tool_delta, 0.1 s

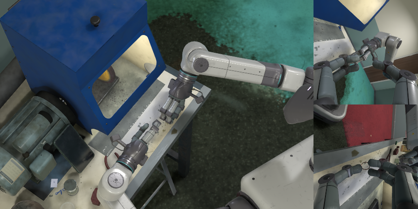R -3 1498 792, -37 71 -60, -44 -71 -56, 11, tips 0 -16 130, 12 13 131, -12 12 131. L -50 1406 733, 47 13 87, 46 -88 -11, 27, tips 0 23 130, 12 -21 131, -12 -21 131. Camera 1541, -2 87 50, 100 3 0

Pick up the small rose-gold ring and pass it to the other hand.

R504503494483501491489t500503498i500497499m500497499 L493494520497499497501t500500500i500500501m500500501
